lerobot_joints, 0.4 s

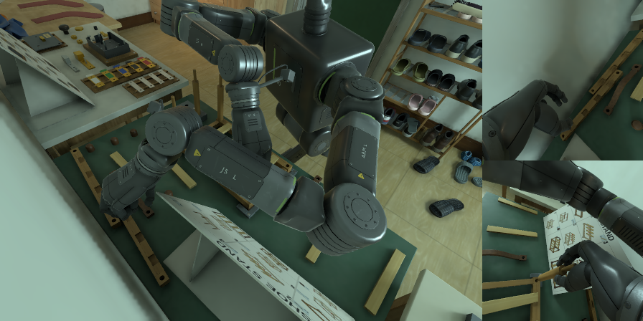R joints 113 -5 -86 96 91 -56 24, 322 236 198, -1 0 -100, 14 99 0, 15, tips 14 31 125, 23 62 125, 6 62 125, -10 42 59, -21 41 54. L joints 94 48 -72 99 62 -79 47, 596 227 173, 1 0 -100, -100 4 -1, 35, tips 15 -22 125, 24 -71 125, 6 -72 125, -10 -41 67, -21 -39 59. Torso joints 190. Base. Camera 533 550 635, -32 -58 -75, -91 41 7
{"right_j1.pos": 113.3, "right_j2.pos": -5.4, "right_j3.pos": -86.4, "right_j4.pos": 96.2, "right_j5.pos": 90.8, "right_j6.pos": -55.6, "right_j7.pos": 24.5, "right_grip.pos": 16, "right_thumb_x.pos": 14.4, "right_thumb_y.pos": 31.3, "right_thumb_z.pos": 125.0, "right_index_x.pos": 23.4, "right_index_y.pos": 61.7, "right_index_z.pos": 125.5, "right_middle_x.pos": 5.7, "right_middle_y.pos": 61.6, "right_middle_z.pos": 124.7, "right_ring_x.pos": -10.2, "right_ring_y.pos": 41.8, "right_ring_z.pos": 58.7, "right_little_x.pos": -21.3, "right_little_y.pos": 41.0, "right_little_z.pos": 53.6, "left_j1.pos": 94.0, "left_j2.pos": 48.4, "left_j3.pos": -71.8, "left_j4.pos": 99.0, "left_j5.pos": 61.7, "left_j6.pos": -78.8, "left_j7.pos": 46.8, "left_grip.pos": 36, "left_thumb_x.pos": 15.1, "left_thumb_y.pos": -22.1, "left_thumb_z.pos": 124.6, "left_index_x.pos": 24.0, "left_index_y.pos": -71.4, "left_index_z.pos": 125.1, "left_middle_x.pos": 5.9, "left_middle_y.pos": -72.1, "left_middle_z.pos": 125.0, "left_ring_x.pos": -10.2, "left_ring_y.pos": -40.6, "left_ring_z.pos": 66.6, "left_little_x.pos": -21.2, "left_little_y.pos": -39.3, "left_little_z.pos": 59.3, "t1.pos": 190.5, "forward.pos": 0.0, "left.pos": 0.0, "turn_left.pos": 0.0}

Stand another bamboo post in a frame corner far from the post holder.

{"right_j1.pos": 113.3, "right_j2.pos": -5.0, "right_j3.pos": -86.4, "right_j4.pos": 96.7, "right_j5.pos": 90.8, "right_j6.pos": -55.7, "right_j7.pos": 24.6, "right_grip.pos": 1, "right_thumb_x.pos": 15.6, "right_thumb_y.pos": 39.1, "right_thumb_z.pos": 122.9, "right_index_x.pos": 22.5, "right_index_y.pos": 57.0, "right_index_z.pos": 124.0, "right_middle_x.pos": 5.8, "right_middle_y.pos": 59.3, "right_middle_z.pos": 124.1, "right_ring_x.pos": -9.6, "right_ring_y.pos": 41.3, "right_ring_z.pos": 59.3, "right_little_x.pos": -20.8, "right_little_y.pos": 40.9, "right_little_z.pos": 53.6, "left_j1.pos": 94.1, "left_j2.pos": 48.3, "left_j3.pos": -71.7, "left_j4.pos": 99.2, "left_j5.pos": 61.7, "left_j6.pos": -79.0, "left_j7.pos": 47.0, "left_grip.pos": 36, "left_thumb_x.pos": 14.4, "left_thumb_y.pos": -21.8, "left_thumb_z.pos": 124.5, "left_index_x.pos": 23.9, "left_index_y.pos": -71.8, "left_index_z.pos": 125.6, "left_middle_x.pos": 5.9, "left_middle_y.pos": -72.1, "left_middle_z.pos": 124.9, "left_ring_x.pos": -10.2, "left_ring_y.pos": -40.7, "left_ring_z.pos": 66.6, "left_little_x.pos": -21.7, "left_little_y.pos": -39.1, "left_little_z.pos": 59.2, "t1.pos": 190.5, "forward.pos": 0.0, "left.pos": 0.0, "turn_left.pos": 0.0}
